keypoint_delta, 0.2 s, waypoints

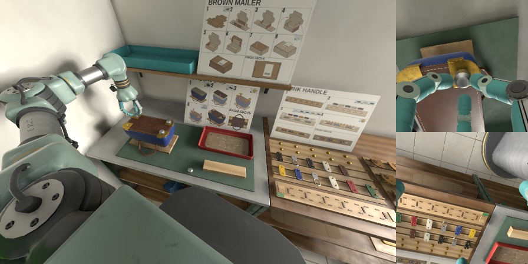R 456 290 6, 0 100 0, -86 0 51, 142, tips 0 -82 147, 71 41 146, -71 41 146. L -338 438 562, -1 100 0, -8 0 100, 24, tips 0 20 146, 17 -11 146, -19 -7 146. Base. Camera 1408, 0 72 69, 100 0 0

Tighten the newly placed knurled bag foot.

R500500500500500500500500500t500500500i500500500m500500500 L539481468495500510504499487t500507500i505497500m496495500 B500500500
